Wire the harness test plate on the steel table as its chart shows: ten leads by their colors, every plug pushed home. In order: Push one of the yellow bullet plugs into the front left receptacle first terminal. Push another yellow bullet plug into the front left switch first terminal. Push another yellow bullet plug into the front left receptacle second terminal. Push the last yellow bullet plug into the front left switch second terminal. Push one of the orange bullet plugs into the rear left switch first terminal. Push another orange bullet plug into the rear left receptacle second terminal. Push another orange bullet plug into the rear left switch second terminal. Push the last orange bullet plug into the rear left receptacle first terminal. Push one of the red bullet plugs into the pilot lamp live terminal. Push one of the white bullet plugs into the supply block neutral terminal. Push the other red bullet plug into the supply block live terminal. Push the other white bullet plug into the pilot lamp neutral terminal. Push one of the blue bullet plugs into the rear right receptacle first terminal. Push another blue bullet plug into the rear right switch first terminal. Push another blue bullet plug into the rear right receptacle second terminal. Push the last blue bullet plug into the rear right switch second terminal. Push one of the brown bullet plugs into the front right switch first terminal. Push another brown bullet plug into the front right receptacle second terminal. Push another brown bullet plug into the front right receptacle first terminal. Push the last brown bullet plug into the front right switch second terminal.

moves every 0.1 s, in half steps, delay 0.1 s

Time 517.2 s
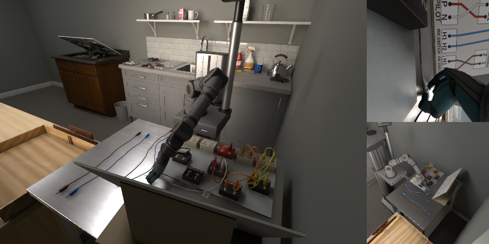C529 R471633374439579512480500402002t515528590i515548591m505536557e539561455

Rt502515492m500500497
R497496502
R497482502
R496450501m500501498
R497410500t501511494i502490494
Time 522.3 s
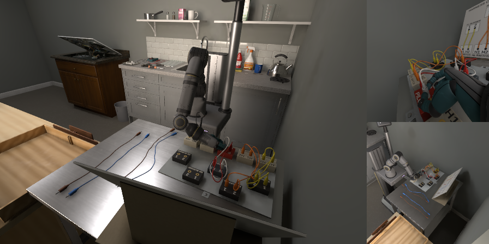C529 R548621411583550526530500405002t516528590i518547591m505538553e518540469

Rt501515492i501487491
Rt501515492
hold
hold
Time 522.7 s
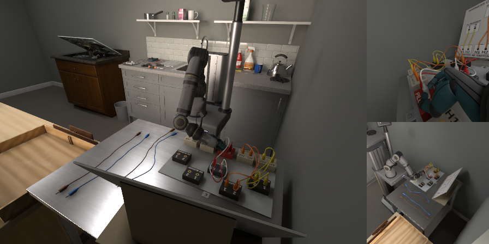C529 R548621411583550526530500405002t516528590i515547591m505538553e518540469

hold
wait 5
R497504502t501517490i503485490
R497506502498500504500t501518489i504484489
R497508502497500510500
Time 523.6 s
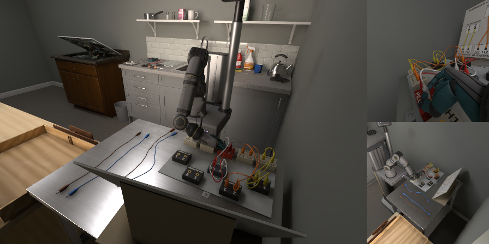C529 R548621411583550526530500405002t516528590i516547591m505538553e518540469

R496508501497500512500
R496506501495500511500i504483488
R496506501494500505500
R496508501493500500500
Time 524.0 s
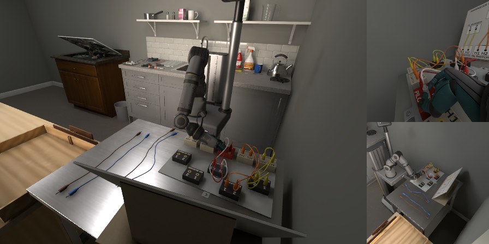C529 R548622411580555525531499405002t516528590i516547591m505538553e519539471

R497510502492500499500
R497510502492500499500
R497510502492500499500
R498510501492500496500e503508490
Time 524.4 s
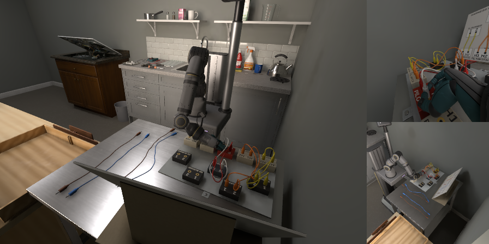C529 R548623411580556522531493405002t517528590i516547591m505538553e518540470

R498512501492500496500
R498512501492500496500
R498514501492500499500
R498514501492500499500
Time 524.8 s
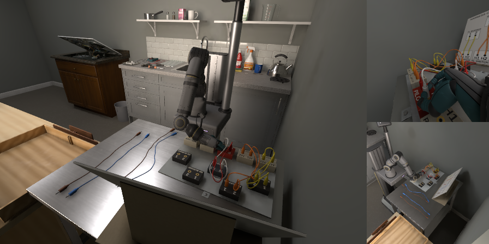C529 R548623411581555520531489405001t518528590i516547591m505538553e519541469

R498516501492500499500
R498512501492500496500
R498510501492500496500
R498512501493500497500
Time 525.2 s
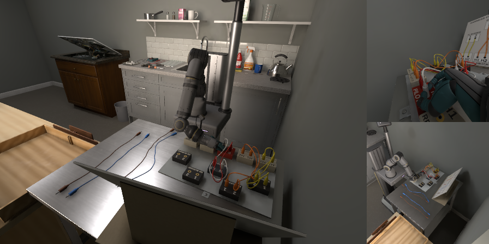C529 R548624411582555517530483406001t519528590i516547591m505538553e518542468

R500514503493500497500t497518489
R500516503
R500518503t499518489
hold
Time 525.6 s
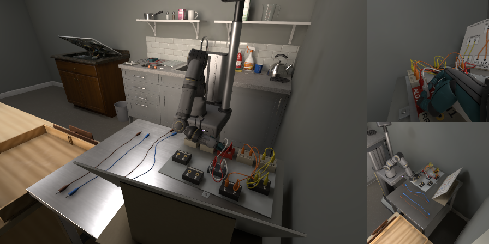C529 R548624411583554515530480407001t520529590i516547591m505538553e518542467

hold
R500514503
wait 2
R500508503t498509496i502491495
R498502501t499500500i500499500
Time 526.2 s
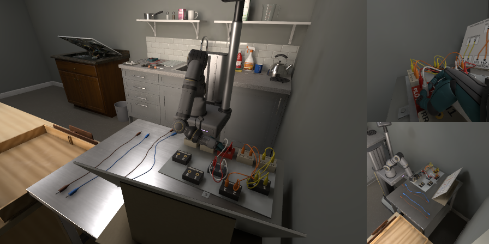C529 R548625411582555515530480407000t522530589i516547591m505538553e517543467

R498500501t500499500i500501500
Rt499498500i499501500
Rt499497500i499502500
Rt499496500i499502500
Rt496492502i498507500m500499504
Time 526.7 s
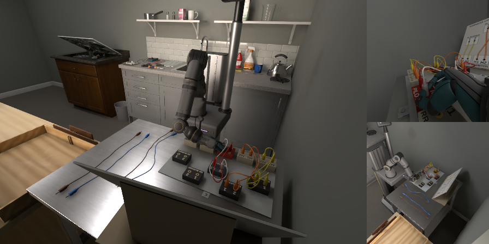C529 R548625411583554515530480407004t522528589i515550591m505538553e517542467

Rt493491503i499506500m500499506
Rt493491502m500499506
Rt492492501m500500505
Rt490493500m500500504
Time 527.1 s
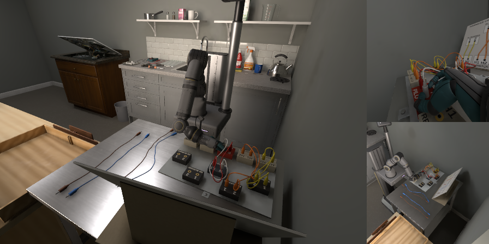C529 R548624410582555515530481407011t521523590i514556591m505536559e518542467

Rt489493500
R488496504t488494500
R476480500t487494499
R458448496t487494499
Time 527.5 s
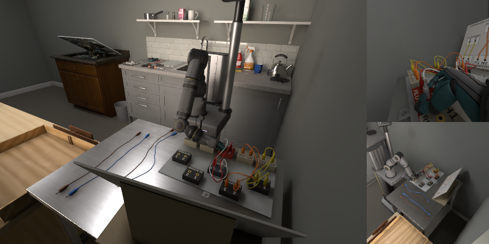C529 R548623411582555515530481407011t517522589i514556591m505536562e518541468

R441408493
R445384493
R465384496t504503501
R482412498t506505502
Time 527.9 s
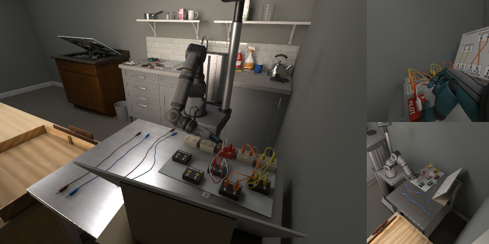C529 R540606409583554515530480407015t509518589i514556591m505536562e516536476

R493446500t507505501
hold
hold
Rt501501500
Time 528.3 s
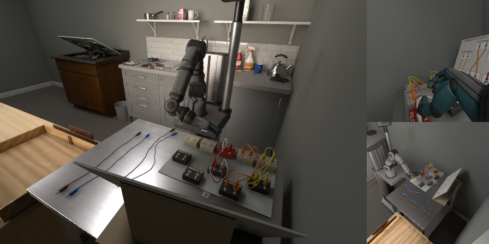C529 R539601409583554515530480407011t514523590i514556591m505536562e516533480

hold
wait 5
B500503500
B500513500
B500526500
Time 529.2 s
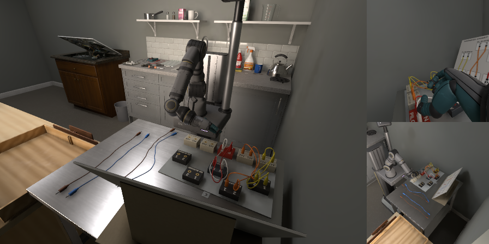C529 R540601409583554515530480407011t514523590i514556591m505536562e518533479

B499541501
B499552501
B499561501
B499565501
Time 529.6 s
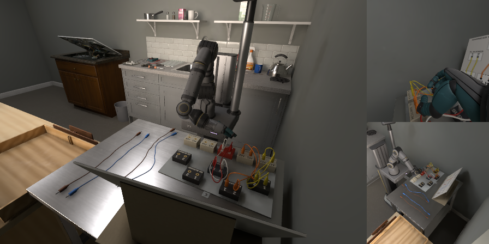C529 R558601400583554515530480407011t514523590i514556591m505536562e535533470

B499566501
B499564501
B500558500
B500549500
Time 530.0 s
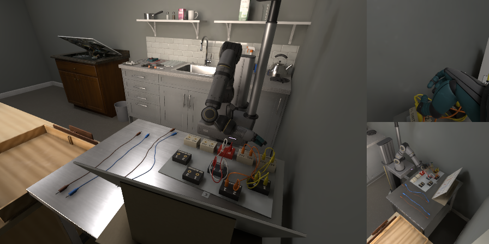C529 R584601387583554515531480407011t514523590i514556591m505536562e558533459

B500536500
B499522501
hold
hold
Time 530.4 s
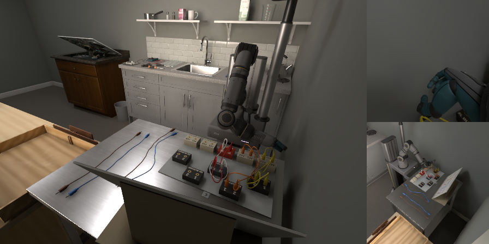C529 R591601384583554516531480407011t514523590i514556591m505536562e567533454

hold
hold
hold
hold
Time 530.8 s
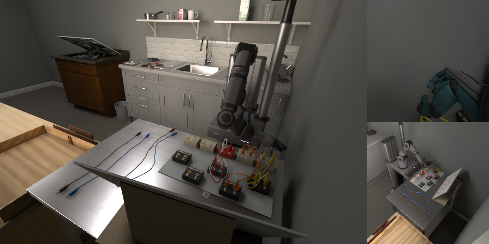C529 R590601384583554516531480407011t514523590i514556591m505536562e567533454

hold
R491500504504504502500
R481500508506508505500
R461500518514514509500
R442500529521522515500
R416504541530532521500
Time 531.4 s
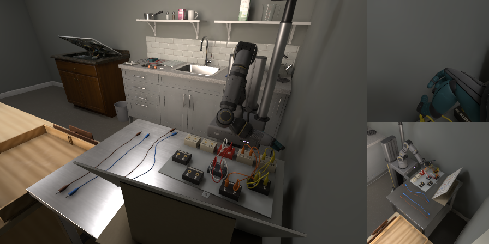C529 R587601385582556514527485405011t514523590i514556591m505536562e567531458

R395504553539542526500
R369506565549552534500
R347506575559560541500
R326508586568570547500
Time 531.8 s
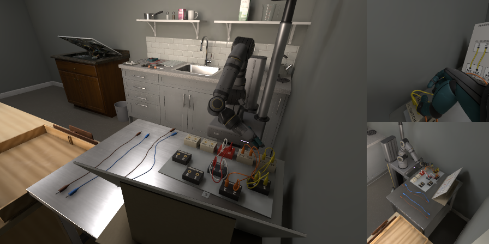C529 R570603393575565509504509400011t514523590i514556591m505536562e567527471

R309508591573576551500
R300510595577582555500
R293510595578582557500
R291510596579584559500
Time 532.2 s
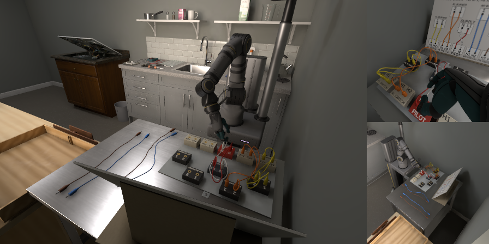C529 R536605410557582511452543423011t514523590i514556591m505536562e567525481

R290510595579584559500
R290512595581584558500
R291512594581582558500
R299514591578580557500e450558356
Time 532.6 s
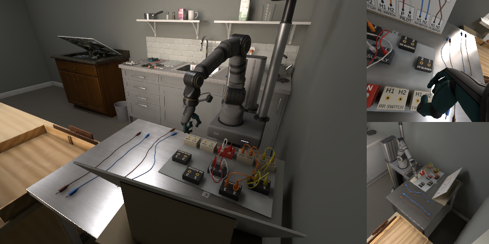C529 R506607423541588524418547468011t514523590i514556591m505536562e562528469

R312514584573574553500
R333512573567566548500
R355512565558556542500
R381522554549546534500
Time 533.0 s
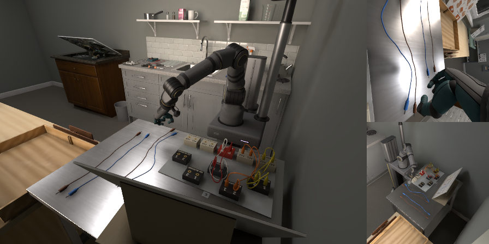C529 R477609437531585543405524520011t514523590i514556591m505536562e552541447

R404534545539538526500
R429552531528528519500
R452566522519518513500
R474562511511510509500
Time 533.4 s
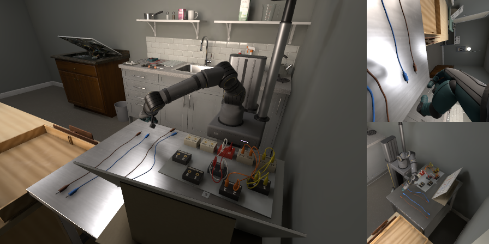C529 R460615445530578555410503544011t514523590i514556591m505536562e541557439

R489550505
R496528501
hold
hold
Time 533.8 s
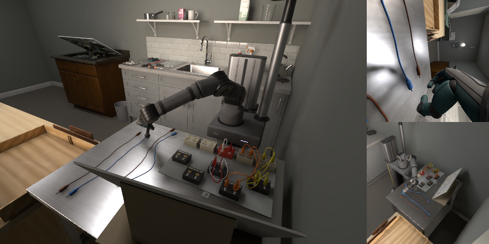C529 R459622445529578556411500546011t514523590i514556591m505536562e539561437

R500500500
hold
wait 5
R497512500500494500500
R495524496500488500500
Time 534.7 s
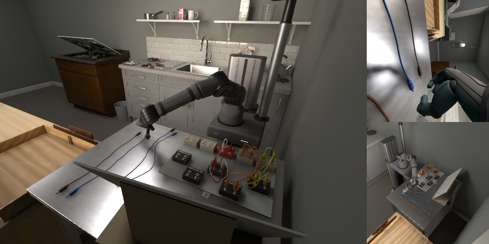C529 R459623445528578556410500545011t514523590i514556591m505536562e540561437

R492542496500484500500
R493552493500482500500
R495550496
R496542498t500502500i500497500
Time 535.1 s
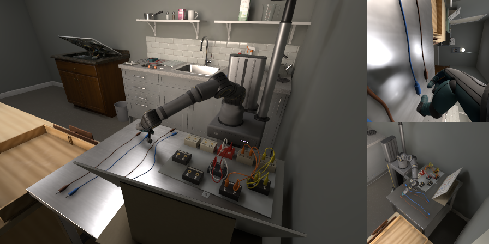C529 R458630445523577559407500537011t514523590i514556591m505536562e540563436

R498526501t500504500i500495500
R498518501
Rt500503500i500495500
R500504500i500495500
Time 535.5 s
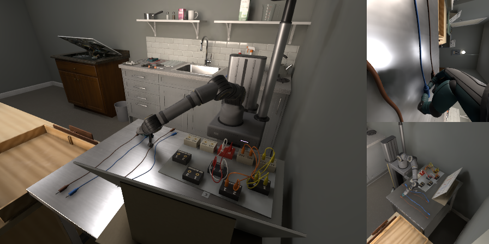C529 R457633445523578559407500536005t514526590i515552592m505536562e539564435

Rt500502500
Rt500502500i500495500
Rt500500499i500498499
Rt501506497i502493496m500500498
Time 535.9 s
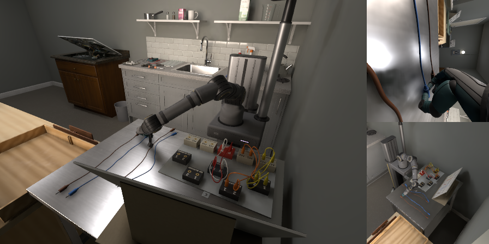C529 R457633445523578559407500537003t514527590i515549591m505536562e539564435

Rt502512493i503488492m500500497
Rt502513493i503487492
Rt502514493i503486493m500500497
hold
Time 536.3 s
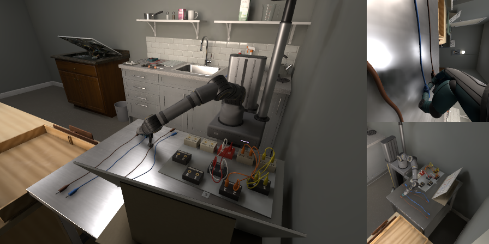C529 R457633445523578559407500536002t515528590i515548591m506536558e539564435

Ri503486492m500500497
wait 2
Rm500500498
hold
R502492499
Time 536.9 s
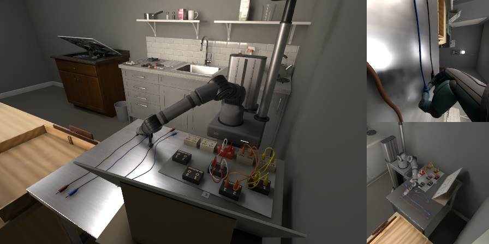C529 R457633445523578559407500536001t515528590i515548591m506536555e539564435

R502476499m500501498
R500440500i503487492
R500400500t501509495i502491495
R498350501498500501500t500506497i501494497m500501499
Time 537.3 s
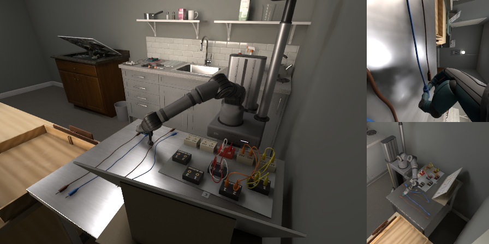C529 R457626444523578559407500536002t515528590i516548591m506537553e541561436

R498308501497500502500
R500276503490504510500t501508496i501492495
R501262504480510520500t501510495i502491495
R499276496463516534500t501511494i502489493
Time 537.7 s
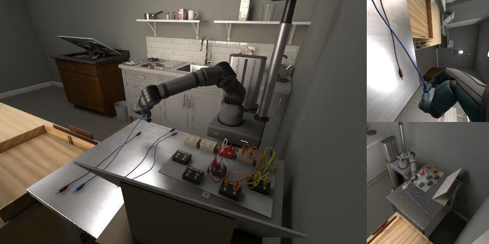C529 R457589444519583552408496539003t515528590i516548592m506538552e544549443

R492304481445524550500t502513493i503488492
R482350454428530564500t502514492i501487491
R469394429416534575500
R455432397408536584500
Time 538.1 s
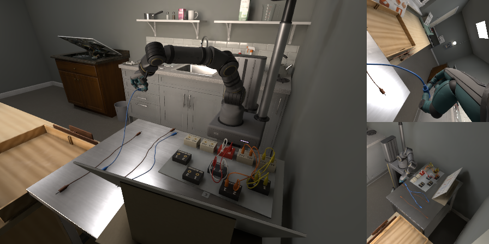C529 R453565436492599515419485557002t514528590i517548591m506538552e548541450

R444458370405538588500
R440468358404538589500
R440470358406538585500
R450466376414534579500
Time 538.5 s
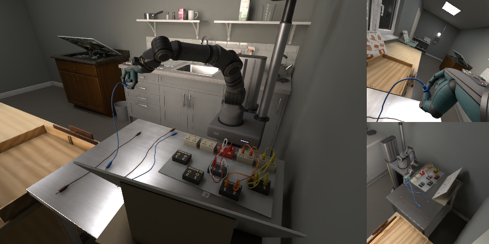C529 R444560416451584477439486578001t514529589i517547591m506538552e551543446

R460466400426528568500
R473458431444518553500
R485446462460510536500
R491424487476498522500
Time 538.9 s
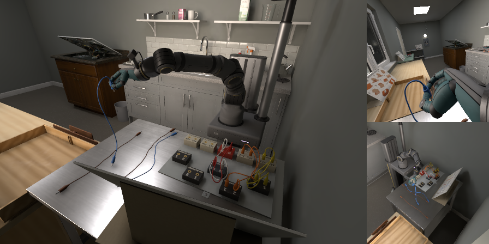C529 R438552402425553461452498588001t514529589i517547591m506538552e551549440

R495400504488490511500t504513494
R498384518495480504500t504512494
R501380532498472501500t504509496i501490494
R503394545500462500500t503510495i501489493
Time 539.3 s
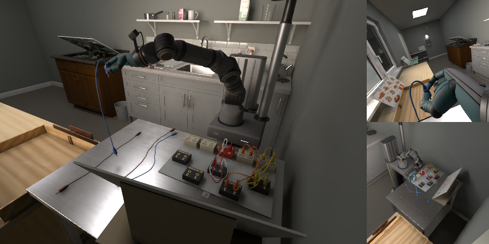C529 R437533404427547450444501583002t515529589i516547591m506538552e548546445

R504416554500456500500t503508497i501491495
R505446558500452500500t501507497i501493496
R506470560500452500500t501505498i501495497
R506490560500456500500
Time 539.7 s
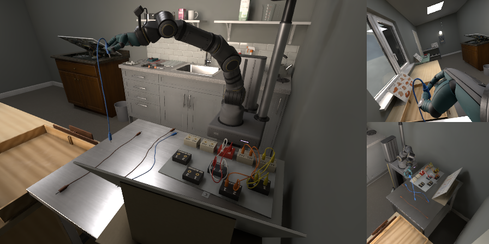C529 R438525411441547435427501568002t516528590i515547591m506538552e551536457

R509502560498460501500t501508497i502493496
R511520556498466501500t501509496i502491495
R513540555500474500500t501511495i502490494
R511572546500482500500t501512494i501488493
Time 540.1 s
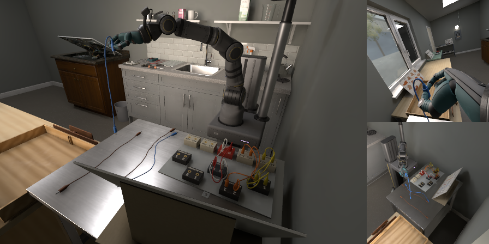C529 R440527420454547424414501552002t516528590i516548591m506538552e555529470

R511600539500488500500t501514493i502487492
R510616525500492500500
R511616512500494500500
R523596491502488499500
